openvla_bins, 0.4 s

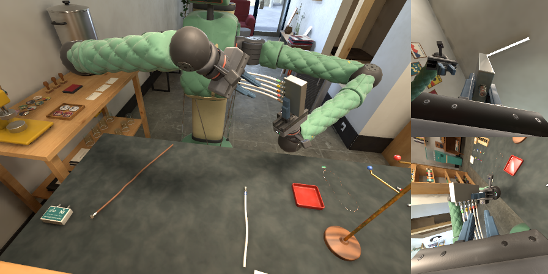R 131 -131 533, 79 27 56, -42 89 17, 22. L 255 -114 584, -31 -62 -72, 81 -57 14, 22. Camera 1407, 3 -76 -65

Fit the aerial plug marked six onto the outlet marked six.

129 156 139 100 89 91 50 128 128 128 128 128 128 0
